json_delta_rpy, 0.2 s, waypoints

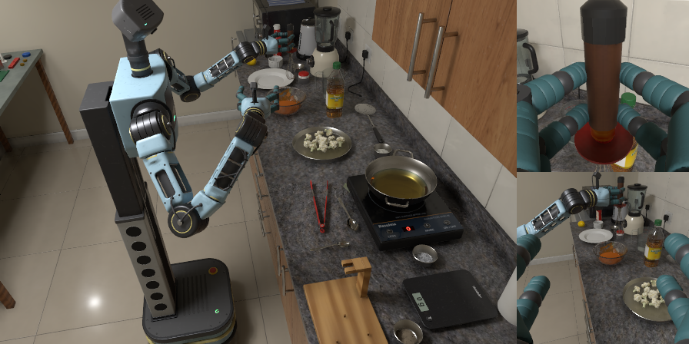R 404 -142 488, 26 97 -4, 97 -26 0, 90, tips 19 -53 131, 19 53 131, -19 53 131, -19 -53 131. L 630 440 422, 93 37 0, 37 -93 0, 16, tips 19 16 130, 19 -16 130, -19 -16 130, -19 17 130. Base. Camera 252 -1259 1082, 9 78 -62, 98 -16 -6

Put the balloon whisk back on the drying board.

{"right": {"position": {"x": 0.0, "y": -1.1, "z": -0.1}, "rotation": {"roll": -0.6, "pitch": 0.0, "yaw": -0.3}, "thumb": {"thumb_x": 0.0, "thumb_y": 0.5, "thumb_z": -0.1}, "index": {"index_x": 0.0, "index_y": 0.3, "index_z": -0.1}, "middle": {"middle_x": 0.0, "middle_y": 0.3, "middle_z": -0.1}, "ring": {"ring_x": 0.0, "ring_y": -0.3, "ring_z": 0.0}}, "left": {"position": {"x": -0.2, "y": -0.8, "z": 0.5}, "rotation": {"roll": 0.0, "pitch": -0.3, "yaw": -0.3}, "grip": 0.02, "thumb": {"thumb_x": 0.0, "thumb_y": -23.1, "thumb_z": -11.0}, "index": {"index_x": 0.0, "index_y": 35.0, "index_z": -22.0}, "middle": {"middle_x": -1.0, "middle_y": 35.9, "middle_z": -22.9}, "ring": {"ring_x": -1.0, "ring_y": -37.1, "ring_z": -24.0}}, "base": {"forward": 0.0, "left": -13.3, "turn_left": 0.0}}
